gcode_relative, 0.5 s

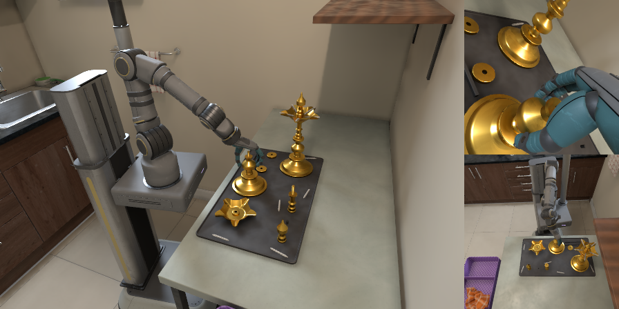R 391 0 101, -1 1 -100, 96 27 -1, 48, tips 14 9 105, 20 69 105, 5 70 105. Base. Camera 543 -799 660, -21 81 -54, 98 21 -6

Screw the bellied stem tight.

G91 G1 X0.2 Y0.3 Z0.2 A-0.3 B0.3 C61.7 S48.2
